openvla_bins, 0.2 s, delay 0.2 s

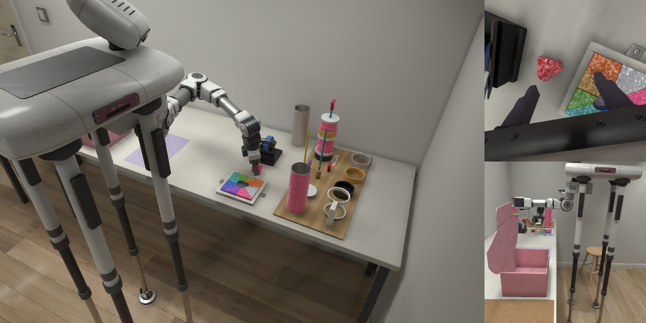R 53 14 1495, 10 66 74, 14 73 -67, 84. Base. Camera 1003, 0 -79 -61

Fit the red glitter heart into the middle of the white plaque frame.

131 122 137 129 90 81 195 128 128 128
